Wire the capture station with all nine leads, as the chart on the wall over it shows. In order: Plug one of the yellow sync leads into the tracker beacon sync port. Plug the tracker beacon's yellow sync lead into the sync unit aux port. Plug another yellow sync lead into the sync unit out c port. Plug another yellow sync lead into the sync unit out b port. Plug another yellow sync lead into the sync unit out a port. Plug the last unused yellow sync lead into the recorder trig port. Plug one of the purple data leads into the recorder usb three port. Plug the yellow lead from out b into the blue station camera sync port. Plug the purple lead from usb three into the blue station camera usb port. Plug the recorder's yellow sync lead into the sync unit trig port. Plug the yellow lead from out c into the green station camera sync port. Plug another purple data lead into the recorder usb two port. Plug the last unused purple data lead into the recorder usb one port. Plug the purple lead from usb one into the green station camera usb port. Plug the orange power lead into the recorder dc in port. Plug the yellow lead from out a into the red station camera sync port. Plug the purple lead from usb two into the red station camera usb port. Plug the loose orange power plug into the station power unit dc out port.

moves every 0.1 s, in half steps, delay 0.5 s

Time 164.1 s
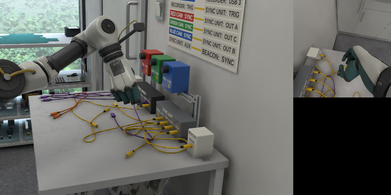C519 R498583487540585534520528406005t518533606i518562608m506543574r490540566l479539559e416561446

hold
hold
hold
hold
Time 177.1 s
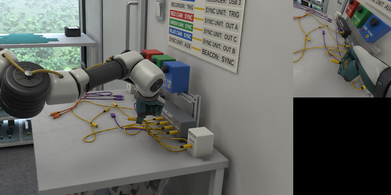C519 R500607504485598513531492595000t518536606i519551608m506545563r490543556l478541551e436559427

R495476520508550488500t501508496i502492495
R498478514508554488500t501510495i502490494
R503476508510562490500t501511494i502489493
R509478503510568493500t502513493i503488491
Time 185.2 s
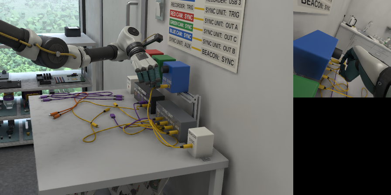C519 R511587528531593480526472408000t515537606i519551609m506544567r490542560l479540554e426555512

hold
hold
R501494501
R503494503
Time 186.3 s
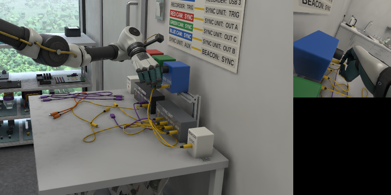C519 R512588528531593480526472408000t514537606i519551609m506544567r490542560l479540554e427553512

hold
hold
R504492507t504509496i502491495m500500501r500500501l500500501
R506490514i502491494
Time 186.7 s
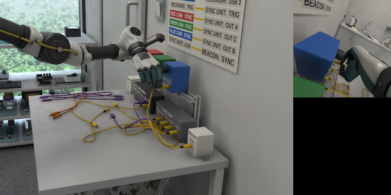C519 R513587528531593480526472408000t515536607i519552609m506544567r490542560l479540554e428551513

R510488518t503510495i502490494
R512490517t503510495i502489493m500500501
R513490515t503510494
R515490517t503510494i502487491
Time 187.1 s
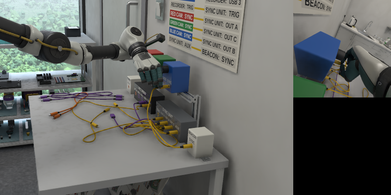C519 R513587528530593480526472408000t515536607i519552609m506544568r490542560l479540554e428551513

R519488518504498498500
R520488516t503511494i503485490m500500499e513436512
Re510452507
Rt503509494i504482487
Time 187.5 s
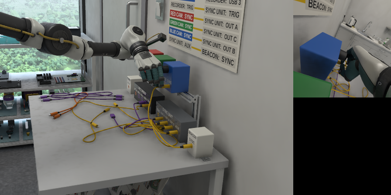C519 R514587529530593479526471408000t516538607i519553610m506544569r490542561l478540555e429545515

R514494511t502506496i504482487l500500499e494534492
R507496507t502506496i505481486r500500499e487574482
R501500501t502507496m500500499
R497500500i505481486
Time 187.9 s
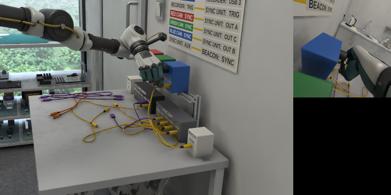C519 R514587530529594480525472407000t517544603i518555611m507544568r490542561l478540555e432534518

R494500500t502508495i505481486
R497498503t502509495i505480486
R499498504t502510494i505480485r500500499l501500499
Rt502511494m500501499
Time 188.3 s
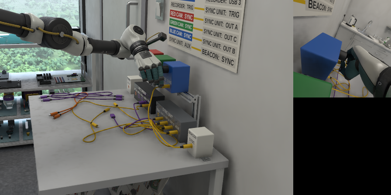C519 R514587530530593481526473407000t518544603i518554610m507544568r490542560l478540554e429545515

Ri505480484
Rt502512493i505479483
hold
Rt502513492i505479482m500500499r500501499
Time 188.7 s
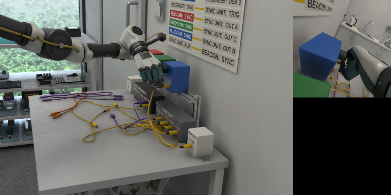C519 R514587530530593481526473407000t518543603i519553610m507544567r490542559l478540554e429549514

Rt502510494i504482485m500500501r500501500
Rt501501499i502493492m500498503r500499503l500500503
Rt500492503i500505497m500500505r500497504l500499503
Rt500489504i499508498m500501505r500499503
Rm500501504r500500502l500500502
Rt500492504r500500502l500500502
Rt500498501m500500502r500500502
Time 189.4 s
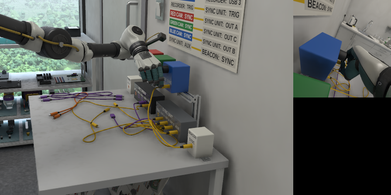C519 R514587529530593481526473407000t518543603i519553610m507544566r490542559l479540553e429548514

Rm500500501r500500502l500500502
R487486496t500501499m500499501r500500502
R476474494l501500501
R463464490
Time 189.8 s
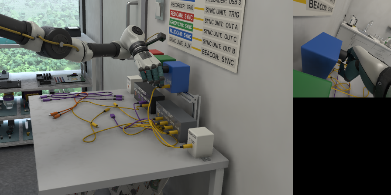C519 R514587530530593481526473407004t518533606i518561607m507544572r490540563l478540557e429548515

R453458483
R458458471500490500500
R471462461503476500500
R483468448503464503500
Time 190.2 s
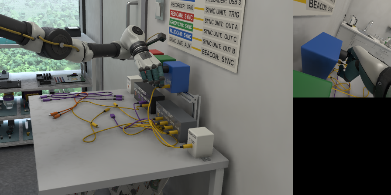C519 R513586530530593481526473407005t518533607i518561608m507544574r490540565l478540559e427551513

R489472437504458507500
R490480424504452510500
R489486413503446511500
R491496405502444510500
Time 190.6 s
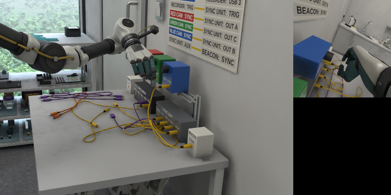C519 R506580527531593482528473408004t518533606i518561608m507543574r490540566l479539559e423560510

R495508404500450511500
R498518410499462513500
R498522424499478516500
R496520444500492517500
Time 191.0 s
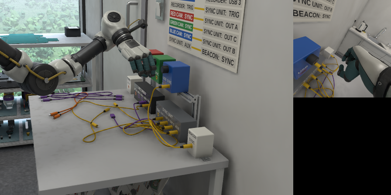C519 R504575513529595496558479421004t518533606i518561608m507543574r490540566l479539559e421577489

R493518458498500517500
R492512470498504514500
R494504486
R496498496
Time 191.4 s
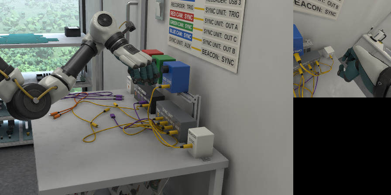C519 R503577497523597504579484441004t518533606i518561608m507543574r490540566l479539559e425581464

hold
hold
hold
hold
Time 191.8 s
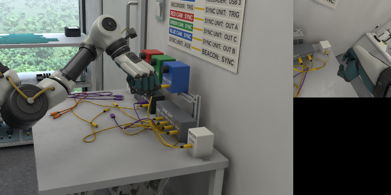C519 R502582487512599503582492444004t518533606i518561608m507543574r490540566l479539559e428577449

R499496501
R500498503
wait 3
R497496500 B501502500
B503508501
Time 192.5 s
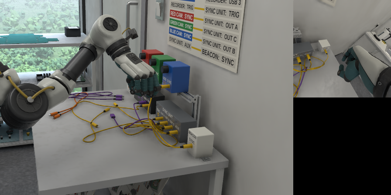C519 R502582486511599503582493443004t518533606i518561608m507543574r490540566l479539559e428576448

B507519502
B512531503
B517542503
B521552504
B523558505
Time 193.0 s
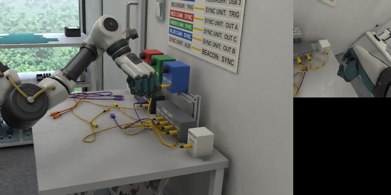C519 R502582487511599503582493443004t518533606i518561608m507543574r490540566l479539559e428576449

B525562506
B526564506
B525563506
B524560506
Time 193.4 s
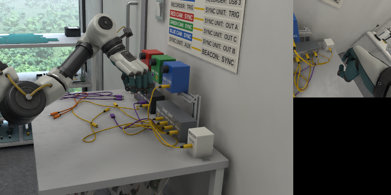C519 R494582500511599504582493444004t518533606i518561608m507543574r490540566l479539559e420577466

B522556506
B519548504
B516540503
B512529503
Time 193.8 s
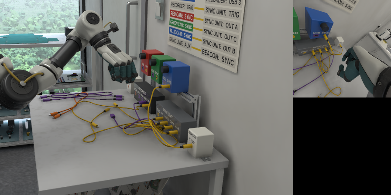C519 R481582528511599503583493445004t518533606i518561608m507543574r490540566l479539559e407576491

B507518502
hold
hold
hold
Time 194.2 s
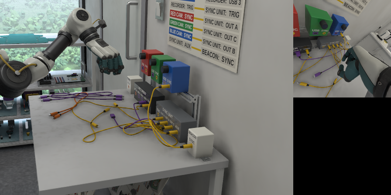C519 R470582549511599503584493446004t518533606i518561608m507543574r490540566l479539559e398576507

hold
hold
hold
hold
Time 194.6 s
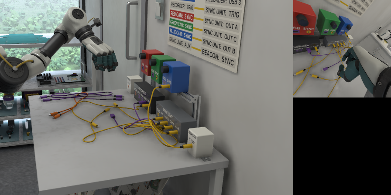C519 R465582558511599503584493447004t518533606i518561608m507543574r490540566l479539559e394576515

hold
hold
R500502500501490499500t500498500i500501500
R501510501501480499500
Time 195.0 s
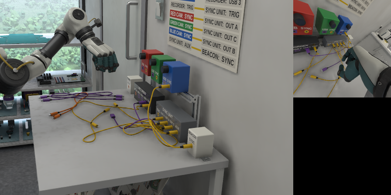C519 R466582557511599504584493447004t518533606i518561608m507543574r490540566l479539559e394576516

R504524498500466500500t500499500
R504540496499456501500
R504564496497446506500
R506582497499438510500
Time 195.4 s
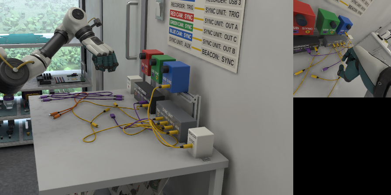C519 R466582557511599504584493447004t518533606i518561608m507543574r490540566l479539559e394576516

R508596497500436511500
R508600497504438510500
R506592497507448507500
R504574496509458503500
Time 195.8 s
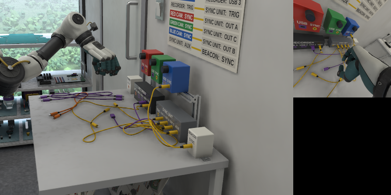C519 R467589557509599506595493469006t518532606i518562608m507543574r490540566l479539559e394571498

R501556496507470501500
R498540496506480500500
R497520497
hold
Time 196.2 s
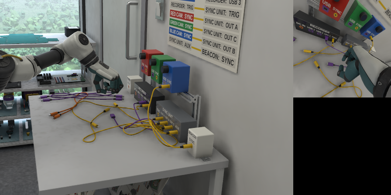C519 R468608556499600508599500511006t518532606i518562608m507543574r490540566l479539559e393563485

R499498501501500499500
hold
hold
hold
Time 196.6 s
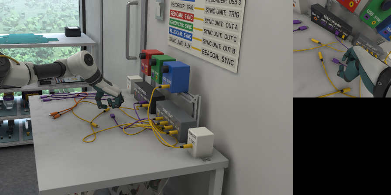C519 R469619555496599512596501530006t518532606i518562608m507543574r490540566l479539559e391563483

R507508501
R516518501
R520524500501498501500
R520522500
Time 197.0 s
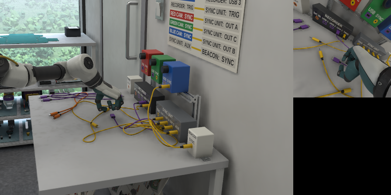C519 R469619555496599512595500530006t518532606i518562608m507543574r490540566l479539559e391563483

R514520500
R504520501
R499514501
R497510500
R497506500
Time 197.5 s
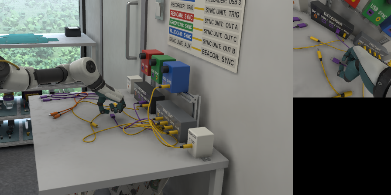C519 R472623555496599513595500531006t518532606i518562608m507543574r490540566l479539559e390568487

R500504500
hold
hold
hold
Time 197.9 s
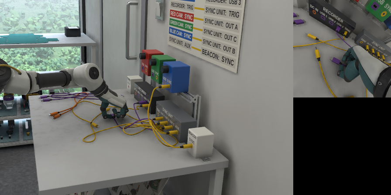C519 R473627555495599513595500531006t518532606i518562608m507543574r490540566l479539559e389571490

Rt500505501i500496501
hold
R497502500i501496500
Ri501495500
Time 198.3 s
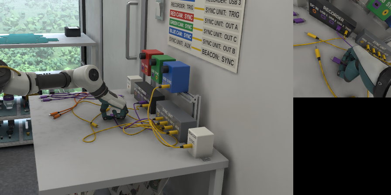C519 R473628555496599513595500531006t518532606i518562607m507543574r490540566l479539559e389571490

hold
Rt500496500i500495500
Rt500497500i499500500
Rt500502498i500497498m500500499r500500499l500500499
Rt500508496i501494496m500500497r500500497l500500497
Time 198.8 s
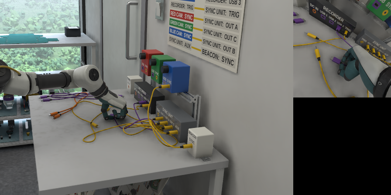C519 R473628555496599513595500531000t518536606i519558608m507543574r490540566l479539559e389571490

Rt501510495i502492495
Rt501509496i502492496m500500497r500500497l501500497
Rt501509496i501492496m500500497r500500497
R497496500m500500497l501501498
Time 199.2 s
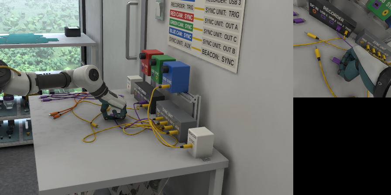C519 R473628555496599513595500531000t518535605i519554607m507543574r490540566l479539559e389571490

R497490500m500500497r500500497l500500498
R499486501t501508497i496494497m500500497l500500498
R499480501t501505499i496497499m500500497r500501497l500500498
R499478501t502503499i498497499m500500497l500501498
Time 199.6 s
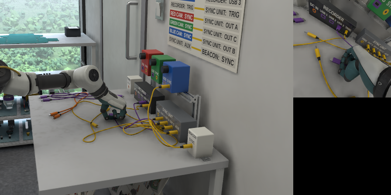C519 R473628555496599513595500531000t518537605i523552606m507543570r490540562l479540556e389571490

R497476500t502504499m500501498l500501499
R497482500t501505498i501495498r499502499
R497488500l500501499
hold
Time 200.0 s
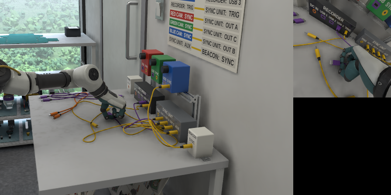C519 R473627555496599513595500531000t516538605i520553607m507543566r491540559l479540553e389570489

R499496501
hold
R500494500500502500500t501506497i501494497m500501499r500501499
R504486498501508499500t501507496i501494496
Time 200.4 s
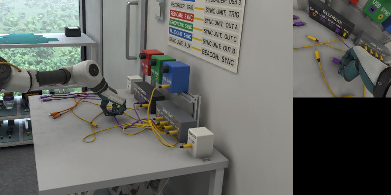C519 R473624555496599513595500531000t517537606i519553608m507544564r490542557l479541552e391568488

R511474497500518497500
R518460490500532494500
R525448485501544493500
R529440478503558489500
R532434472504566487500t501508496i501493496
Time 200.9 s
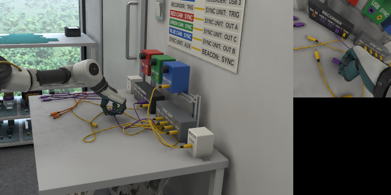C519 R474623555496599514596500529000t517537606i519552608m507545563r490543556l478542551e391567487

R532434467504572487500
R532436464504572490500t502509495i502492495
R527442465504574493500t502511494i502491494
R527442465504574496500t502512493i502489493
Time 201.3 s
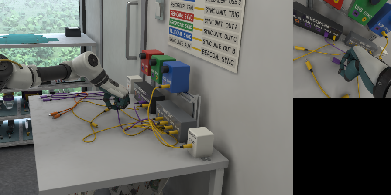C519 R478616552503599514600496507000t517537606i519552608m507545563r490543556l478542551e392566488

R529444467506574497500t502513492i502488492
R533444465507574498500t502514492i502487491
R537456467510574501500i502487491
R540470469510570504500
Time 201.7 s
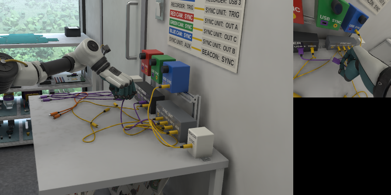C519 R485603545517598513591489459000t517538606i519552608m507545563r490543556l478542551e394568493

R545486479509556503500
R545494493507538501500
R541496506504518501500
R536496512
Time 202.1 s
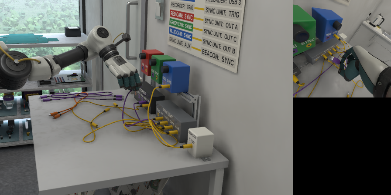C519 R493592537524597506554492416000t517538606i520552608m507545563r490543556l478542551e401568513

R520496508
Rt502511494i502490494
Rt501507497i501494497
Ri501494496
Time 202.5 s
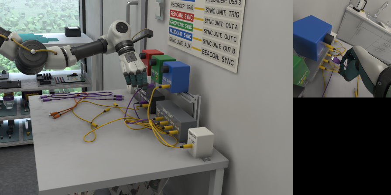C519 R502591535524597505527498404000t517538606i519552608m507545563r490543556l478542551e409561531

Ri501493496
hold
hold
hold
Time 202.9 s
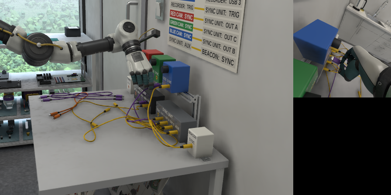C519 R505591536523597505527498404000t517538606i519552608m507545563r490543556l478542551e410558535

R494494500
hold
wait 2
R500496500493500496500
R506496503487498493500
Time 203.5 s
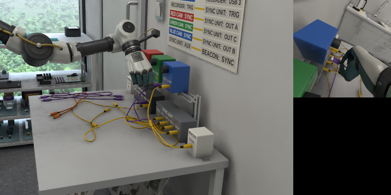C519 R505591536524597505527498404000t517538607i519552608m507545563r490543556l478542551e410558535

R506496506
R504494504
R506494503
R506496503
R503496503
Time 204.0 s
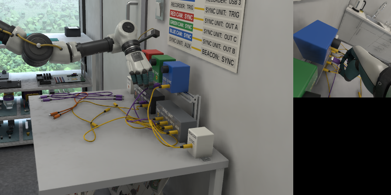C519 R506591536526597501528493404000t517538607i519552608m507545563r490543556l478542551e410558536

R503494503
R501490501
R501484501
R499484501t502509495i502492494
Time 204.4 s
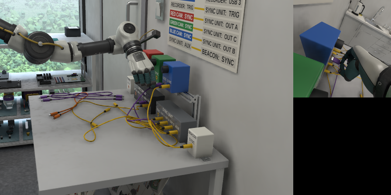C519 R508590537526597499528492404000t517538607i519552608m507545563r490543556l478542551e410556539

R497484500t503510494i502490493
R497484503499500499500t503512494i502489493
R497482503t503513493i502488492
R499484507t503515491i502487490
